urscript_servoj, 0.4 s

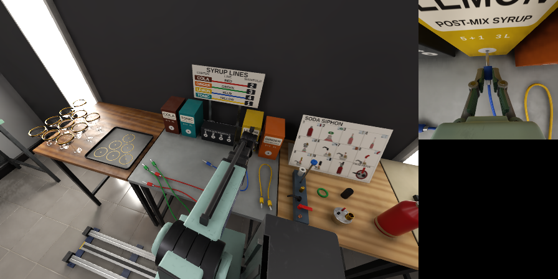R joints 98 80 41 52 4 -49 -9, -30 -656 60, -1 -51 -86, -100 3 0, 17. Torso joints 714. Base. Head -73 45. Camera -22 92 857, 21 -68 -71, -96 -29 0
servoj([1.7119, 1.3905, 0.041, 0.052, 0.0785, -0.8546, -0.1501])
rq_move(211)
set_torso([0.714])
set_base([0.000, 0.000, 0.0000])
set_head([-1.2766, 0.7839])

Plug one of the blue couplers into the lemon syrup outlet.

servoj([1.7093, 1.3943, 0.047, 0.058, 0.0760, -0.8577, -0.1460])
rq_move(255)
set_head([-1.2746, 0.7828])
